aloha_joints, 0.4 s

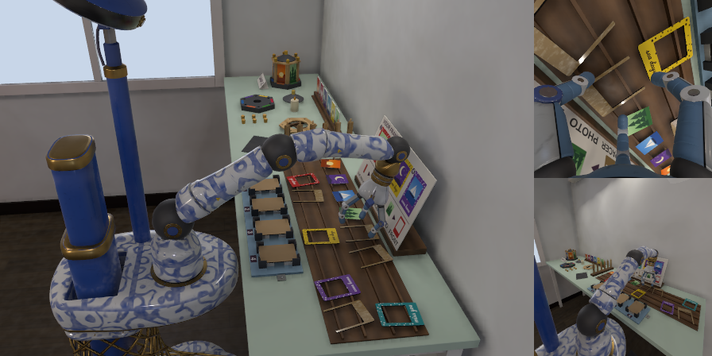R joints -1 51 6 49 -2 97 -115, 600 60 55, -31 0 -95, -49 86 16, 88, tips 0 -52 146, 45 26 147, -45 26 146. Torso joints 440. Base. Camera 208 -1028 895, 9 85 -52, 99 -11 0
[-0.023, 0.899, 0.109, 0.862, -0.040, 1.692, -2.005, 0.62, 0.000, -0.052, 0.146, 0.045, 0.026, 0.147, -0.045, 0.026, 0.146, 0.440, 0.000, 0.000, 0.000]

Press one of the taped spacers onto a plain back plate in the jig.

[-0.023, 0.908, 0.109, 0.882, -0.041, 1.663, -2.005, 0.62, 0.000, -0.052, 0.146, 0.045, 0.026, 0.147, -0.045, 0.026, 0.147, 0.440, 0.000, 0.000, 0.000]
